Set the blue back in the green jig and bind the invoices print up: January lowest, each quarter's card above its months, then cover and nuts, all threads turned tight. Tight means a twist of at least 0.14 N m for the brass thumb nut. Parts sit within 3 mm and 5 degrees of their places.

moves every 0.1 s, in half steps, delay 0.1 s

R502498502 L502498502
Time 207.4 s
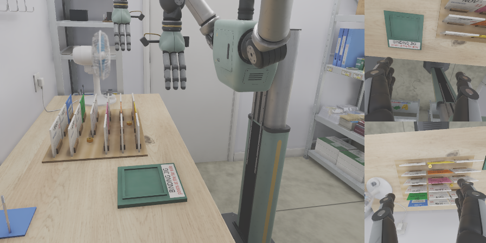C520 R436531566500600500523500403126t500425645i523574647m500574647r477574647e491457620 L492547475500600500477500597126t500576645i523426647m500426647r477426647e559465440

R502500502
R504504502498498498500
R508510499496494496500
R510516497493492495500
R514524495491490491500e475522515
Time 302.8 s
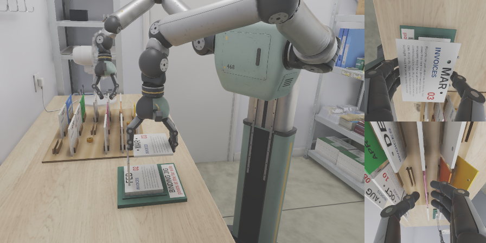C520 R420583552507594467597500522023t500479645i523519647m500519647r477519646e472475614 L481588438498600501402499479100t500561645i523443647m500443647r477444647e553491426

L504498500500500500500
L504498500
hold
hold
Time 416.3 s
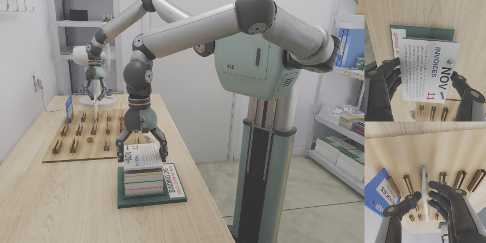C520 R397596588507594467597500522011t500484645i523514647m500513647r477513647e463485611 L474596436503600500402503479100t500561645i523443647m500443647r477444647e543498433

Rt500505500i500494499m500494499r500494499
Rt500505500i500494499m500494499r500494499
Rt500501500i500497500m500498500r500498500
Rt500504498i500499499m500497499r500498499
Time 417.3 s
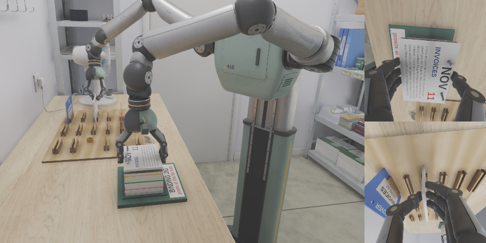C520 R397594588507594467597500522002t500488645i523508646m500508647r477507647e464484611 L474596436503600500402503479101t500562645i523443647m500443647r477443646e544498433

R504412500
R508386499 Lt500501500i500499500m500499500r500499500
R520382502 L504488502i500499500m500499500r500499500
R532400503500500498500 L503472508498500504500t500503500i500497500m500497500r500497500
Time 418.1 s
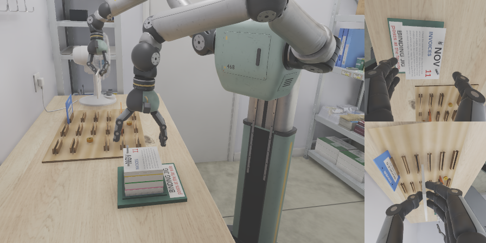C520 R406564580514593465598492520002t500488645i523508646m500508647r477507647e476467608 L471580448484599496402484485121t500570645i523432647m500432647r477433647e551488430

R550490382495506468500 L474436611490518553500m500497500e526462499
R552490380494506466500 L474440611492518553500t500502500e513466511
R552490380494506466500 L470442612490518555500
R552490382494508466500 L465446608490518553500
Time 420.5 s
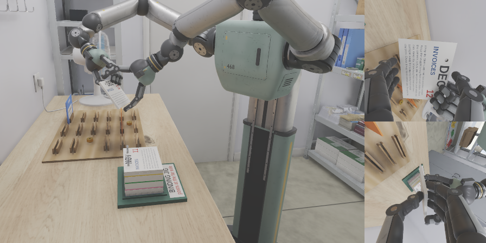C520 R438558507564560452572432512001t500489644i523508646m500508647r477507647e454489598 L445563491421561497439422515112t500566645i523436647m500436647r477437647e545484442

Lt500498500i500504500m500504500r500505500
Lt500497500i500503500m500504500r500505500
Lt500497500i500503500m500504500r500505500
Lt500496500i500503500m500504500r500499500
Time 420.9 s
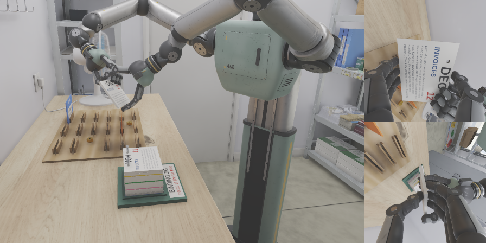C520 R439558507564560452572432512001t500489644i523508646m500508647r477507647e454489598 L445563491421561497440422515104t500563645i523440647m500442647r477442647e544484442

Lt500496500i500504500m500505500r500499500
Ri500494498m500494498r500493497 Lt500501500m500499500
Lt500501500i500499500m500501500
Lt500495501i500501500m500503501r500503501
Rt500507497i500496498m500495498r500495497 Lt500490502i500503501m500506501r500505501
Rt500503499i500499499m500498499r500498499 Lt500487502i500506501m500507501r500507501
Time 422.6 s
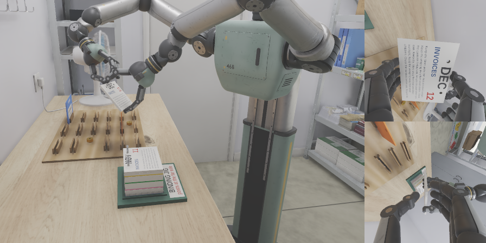C520 R433556519557568454580441513022t500479645i523519647m500519647r477519647e460481601 L449566484429570496430429510101t500560645i523442647m500442647r477442647e548484437

R509550608510488555500 L568532400509482453500e530496465
R514566611510488559500 L570534396509480449500
R514582613510488559500 L567536394510480447500
R511586605510488555500e557478540 L566538397511482449500
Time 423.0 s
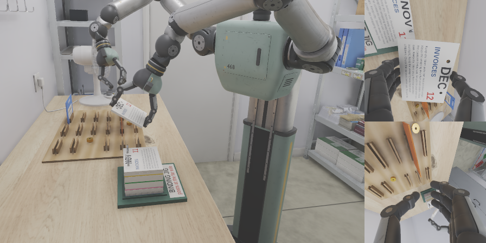C520 R434571542527588462596478518022t500479645i523519647m500519646r477519647e475472613 L465574462459591495409459494101t500560645i523442647m500442647r477442647e554484430

R508574580509492543500 L565542395509482449500
R507554552507494529500 L566544397509482451500
R504528524 L552542418508486461500
R505508508502500504500 L538538442505490471500
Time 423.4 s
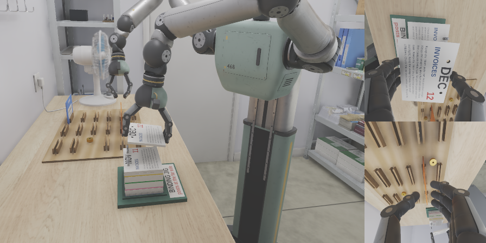C520 R434584555508594466598500522022t500479645i523519647m500519646r477519647e481471618 L479584442493600500402493481101t500560645i523442647m500442647r477442647e553489427

L521522470500494484500
R504498502 L511508491
hold
hold
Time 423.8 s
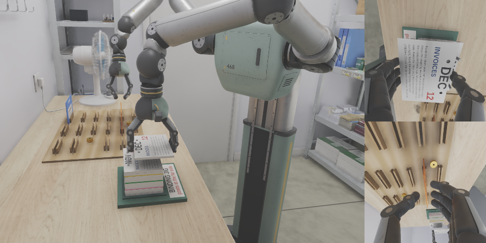C520 R434584555507594467598500522022t500479645i523519647m500519646r477519647e481470618 L481588438500600500402500478101t500560645i523442647m500442647r477442647e552491427

hold
hold
hold
R504508498 L496498498
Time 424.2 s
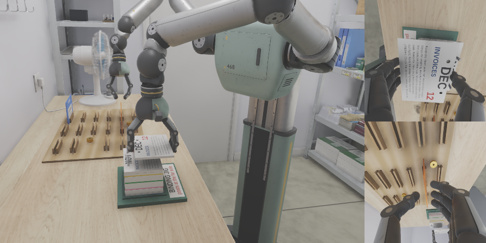C520 R434584555508594467598500522022t500479645i523519647m500519646r477519647e481470617 L481588438500600500402500478101t500560645i523442647m500442647r477442647e552491428

R506520495 L488498497
R504538498 L475502495
R502550500 L469502493500500498500
R502544502 L475502493
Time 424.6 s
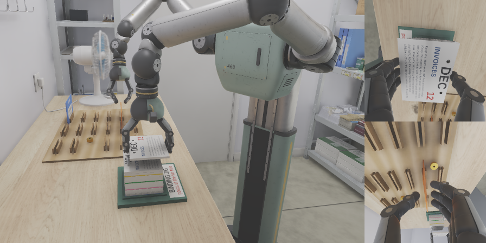C520 R434592554508594467598500522022t500479645i523519647m500519646r477519647e476475617 L476588437501600500402501478101t500560645i523442647m500442647r477442647e547493431

R502528502 L485500495
R504510502 L500502498
R506500499 L506506499
L506508499
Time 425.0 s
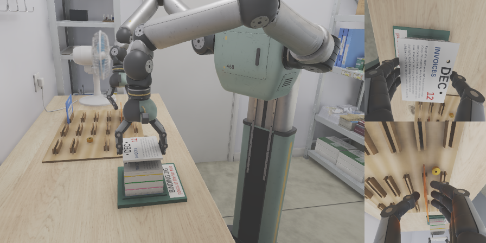C520 R434596555508594467598500522022t500479645i523519647m500519646r477519647e474477618 L474589436501600500402501478101t500560645i523442647m500442647r477442647e545494433

R504498500 L504508500
hold
hold
hold
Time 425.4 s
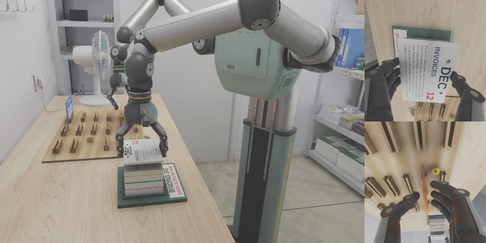C520 R434596555508594467598500522022t500479645i523519647m500519646r477519647e474477618 L474591436501600500402501478101t500560645i523442647m500442647r477442647e545495433

hold
Rt500502500i500498500m500499500r500497499 L504512500
Rt500505500i500495500m500496500r500494499 L502526502
Ri500495500r500494500 L502520502
Rt500505500i500495500m500496500r500495500
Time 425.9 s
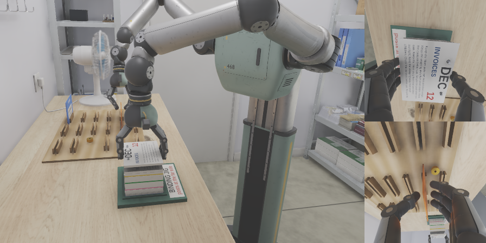C520 R434596555507594467598500522018t500482645i523517647m500517646r477516646e474477618 L474594436501600500402501478101t500560645i523442647m500442647r477442647e544497432

Rt500505500i500495500m500496500r500495500 L504498500
Rt500505500i500495500m500496500r500495500
Rt500505500i500495500m500496500r500495500
Rt500505500i500494500m500496500r500495500
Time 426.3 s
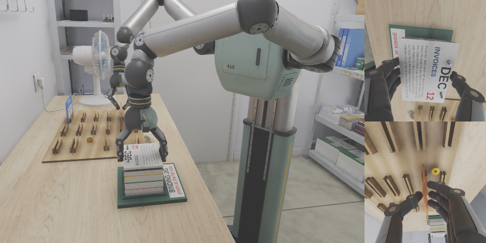C520 R434596555508594467598500522009t500487645i523511647m500513646r477510647e474477618 L474594436501600500402501478101t500560645i523442647m500442647r477442647e544497432

R502498500t500505500i500494500m500496500r500495500
Rt500505500m500496500
Rt500500499i500499499m500495500r500500499
Rt500499499m500495500r500500499
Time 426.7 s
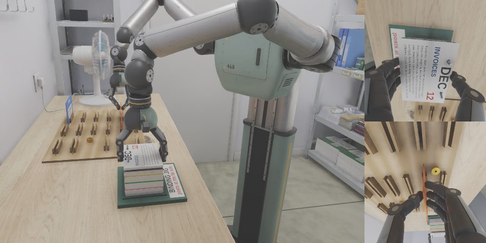C520 R434596554508594467598500522001t500490646i523507648m500509646r477507647e474477618 L474594436501600500402501478101t500560645i523442647m500442647r477442647e544497432

R504496500t500504499i500496499m500500499r500497499 Lt500492501i500504500m500506500r500505500
R504476500t500509497i500495499m500499499r500495499 Lt500497500i500501500m500502500r500502500
R502450500t500513495i500493498m500498498r500493498 Lt500501500i500499500m500499500r500499500
R504416500t500513494i500493497m500496498r500492497e542454494
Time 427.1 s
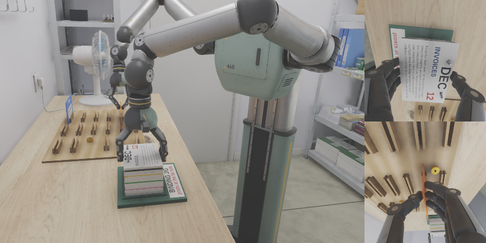C520 R434593554508594467598500522000t500490645i523507647m500508646r477507647e477475618 L474595436501600500402501478102t500561645i523442647m500442646r477442647e544497432

R510388499500498500500e558446496 L504496502t500501500i500499500m500499500r500499500
R520384502t500511495i500492497e565468521 L502484504500502502500t500501500i500499500m500499500r500499500
R528398503e552498539 L501466514501504506500t500503500i500497500m500497500r500497500
R525436485497502490500e512512521 L496438541498506518500t500507500i500493500m500493500r500493500e527454493
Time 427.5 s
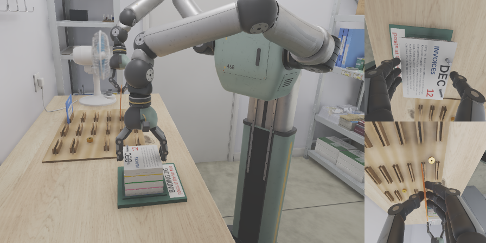C520 R437571555507594467598500522000t500491645i523506647m500507646r477507647e491467622 L474592437500600500402500479105t500563645i523440647m500440647r477440647e546495432

R516464460496504478500e467514491 L489414568493510531500t500508500i500489500m500491500r500491500
R504482425496506462500e422522462 L485416586492514541500t500505501m500492500r500492500
R495486394493510450500e397530438 L482430596493518545500t500505500m500495500r500495500
R493488378490512445500e392540429 L481436603491520549500
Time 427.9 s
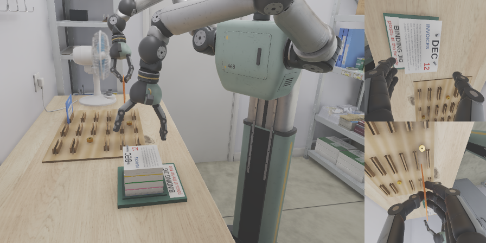C520 R440563543525590464596481518000t500491645i523506647m500507646r477507647e478472615 L470576453475597495404475488122t500570645i523429647m500431647r477430647e555483429

R495486378490512445500e400548430 L481436603491518549500m500499500
R498484384490512445500e409562433 L477438609491518551500
R499484392491512449500 L469444610491520551500
R500488422492508463500 L458458599493518547500
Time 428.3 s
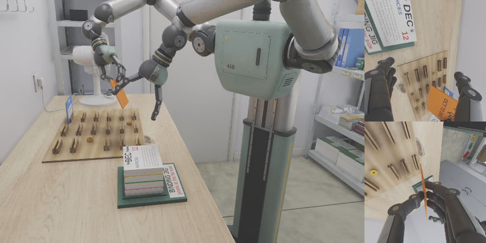C520 R439560517555571457582444512000t500491645i523506647m500507646r477507647e459483601 L463562475441580494419441505126t500573645i523429647m500429647r477429647e556477433

R499492452494506477500 L451472586494516541500
R500496478495504488500 L458490559495510529500
R503498494i500492496m500497499r500491496 L473500527497506514500
L487504509
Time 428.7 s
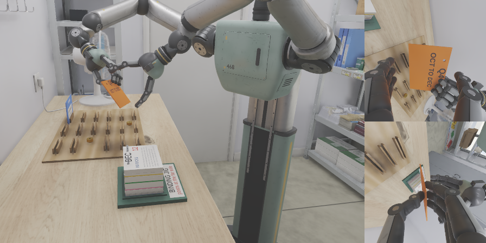C520 R439558507565560453572432512000t500491645i523506647m500507646r477507647e454489598 L452558491422563497438423515126t500573645i523429647m500429647r477429647e549480439

L500502500500500502500
L504500500500500502500
L502498500
hold
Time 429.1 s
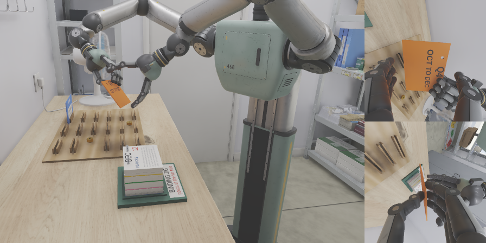C520 R439558507564560452572432512000t500491645i523506647m500507646r477507647e454489598 L451558491421561498439422516126t500573645i523429647m500429647r477429647e549480440

hold
L498506502498498502500t500499500m500501500r500501500
L490514505498496504500t500495500i500503500m500505500r500504500
L480522504498496502500t500495500i500504500m500505500r500505500
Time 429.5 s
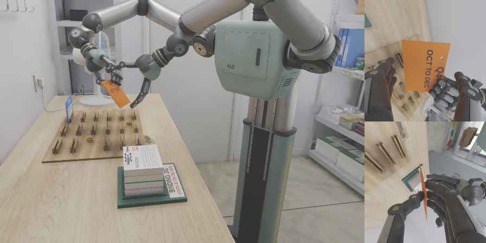C520 R439558507564560452572432512000t500491645i523506647m500507646r477507647e454489598 L450559492421561497440422516125t500572645i523429647m500430647r477430647e547481441

L474524501498496502500t500496500m500505500r500504500
L482516500t500497500i500503500m500505500r500504500
L494506501t500497500i500503500m500505500r500504500e493504509
Lt500497500i500503500m500505500r500504500
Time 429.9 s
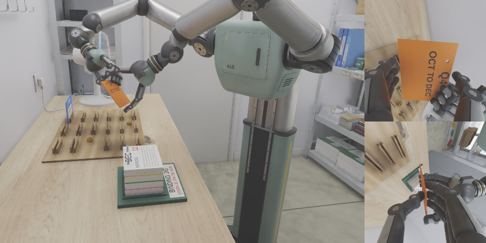C520 R439558507564560452572432512000t500491645i523506647m500507646r477507647e454489598 L445564492420560494440421515113t500567645i523434647m500437647r477436647e543484444

Lt500497500i500503500m500505500r500504500
Lt500497500i500503500m500505500r500504500
Lt500497500i500503499m500505500r500504500
Lt500497499i500503499m500501500r500504499
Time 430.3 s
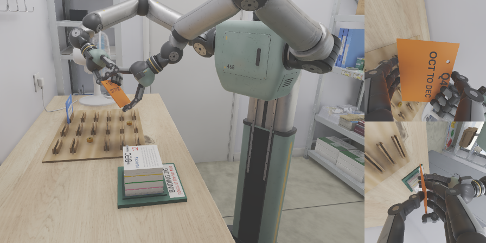C520 R439558507564560452572432512000t500491645i523506647m500507646r477507647e454489598 L445563492420560494440421515104t500564645i523438647m500442647r477441647e543484444

Lt500497499i500503499m500499500r500504499
Lt500501500i500504500r500499500
Rt500510496i500491496m500498499r500490495 Li500505500
Rt500507497i500493497r500493497 Li500505500
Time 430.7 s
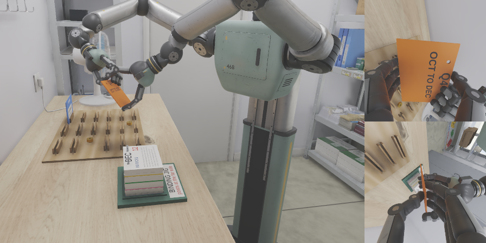C520 R439558507564560452572432512000t500491645i523506647m500507646r477507647e454489598 L445564492420560494440421515104t500563645i523442646m500442647r477442646e543484444

Rt500503499i500498499m500499500r500498499 Li500501500
R502496500t500500499i500501500m500501500r500501500 Lt500493500i500502500m500502500r500503500
Rt500499500 Lt500489501i500504501m500505501r500505501
Ri500501500m500501500r500501500 Lt500486501i500506501m500507501r500507501
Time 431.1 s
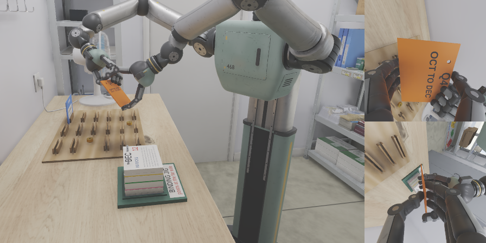C520 R439558507564560452572432512001t500490645i523508647m500508646r477508647e454489598 L445564492420560494440421515102t500562645i523444646m500442647r477442647e543484444

Rt500499500m500501500r500501500 Li500507501
R502496502t500497500i500503500m500503500r500503500 Lt500488501i500508501r500507500
R497488508t500493499i500507499m500507500r500507499
R488482515t500490499i500510499m500510500r500510499 L506500497500500498500
R473478529500500504500t500492500r500509500 L512504485501498494500r500506501
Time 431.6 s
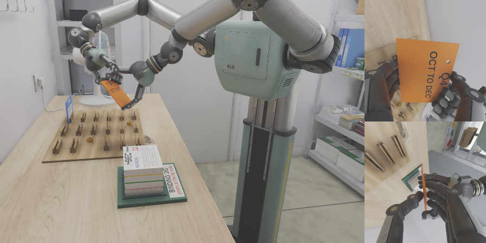C520 R437557508564560452572432512009t500485645i523512647m500512646r477512647e455488598 L445564492420560494440421515099t500560645i523444647m500444647r477444647e543484444

R456478545501498510500t500495500i500506500 L523508467503494486500
R442492564504496518500 L542518439507490471500
R428508582505496526500r500501500 L557528416510486461500
R423520591505496532500 L564536399511484455500e533502452
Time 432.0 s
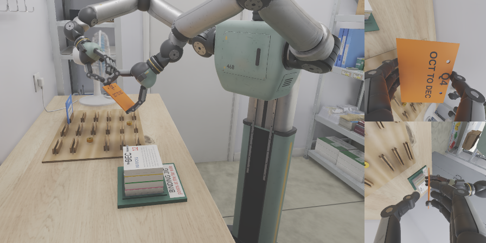C520 R426555520559566454578439512022t500479645i523519647m500519646r477519647e458481596 L451567482431572493428431508099t500560645i523444647m500444647r477444647e549484436

R419528595506496536500 L567538394513484450500
R419532595506496536500 L567536394513482448500
R418532597506494536500 L567538394511482449500
R419532595506494536500 L566542397511484451500
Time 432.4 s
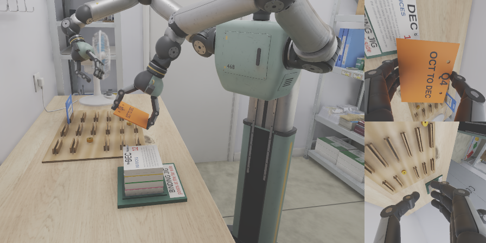C520 R407561540542580457591460513022t500479645i523519647m500519646r477519647e459478593 L467576460462592494408462492099t500560645i523444647m500444647r477444647e555486428

R419532595506496536500 L562544399511484453500
R421532593506496536500 L552542418508486461500
R420536597506496536500 L540540439507490469500e479522508
R420546597506496536500 L523524467502494484500
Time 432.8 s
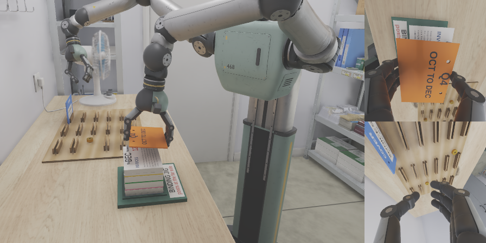C520 R388568560521589461597484516023t500479645i523519647m500519646r477519647e457481595 L479586441493600500402493480099t500560645i523444647m500444647r477444647e554491426

R423554595506496534500 L511510489
R436556581505498530500
R452548559504500524500 L504498500500500500500
R475530531503500514500
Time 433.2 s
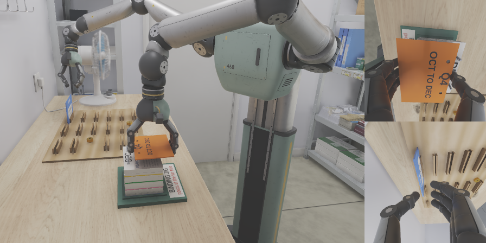C520 R371580579502593464598505518023t500479645i523519647m500519646r477519647e453491598 L481589438498600501402498478099t500560645i523444647m500444647r477444647e553491426

R493514509501500506500
hold
R504498502500500502500
hold
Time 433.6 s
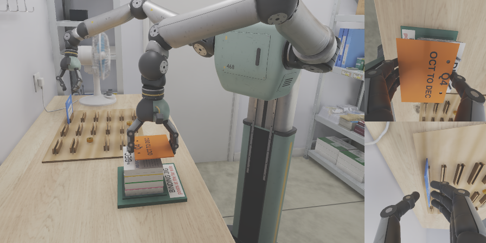C520 R368583581498593464598509519023t500479645i523519647m500519646r477519647e453493599 L481589438498600501402498478099t500560645i523444647m500444647r477444647e553491426

R504498500
hold
hold
hold
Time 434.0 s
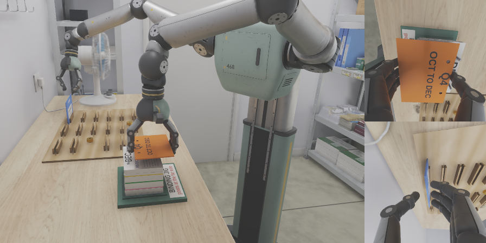C520 R368584581498593464598510519023t500479645i523519647m500519646r477519647e453493599 L481589438498600501402498478099t500560645i523444647m500444647r477444647e553491426

R506496497
hold
hold
hold
R506508501 L496500498
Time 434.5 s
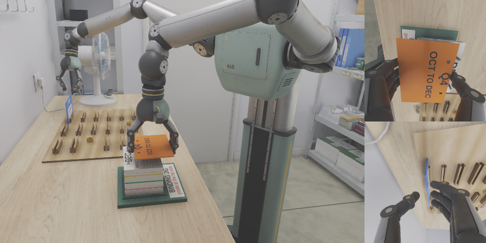C520 R368583581498593464598510519023t500479645i523519647m500519646r477519647e453493599 L481589438498600501402498478099t500560645i523444647m500444647r477444647e553491426

R506520501 L488502497
R504538502 L476502497498500502500
R502550502 L469504495
R504544502 L475502495
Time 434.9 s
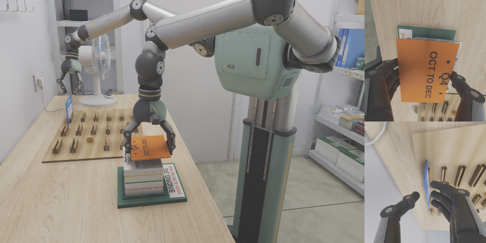C520 R368590581498593465598509519023t500479645i523519647m500519646r477519647e451497599 L477589437497600500402497478099t500560645i523444647m500444647r477444647e549493429

R504526502500500500500 L490502497
R506508499 L500504498
R508500499 L504506498498500502500
L504508500
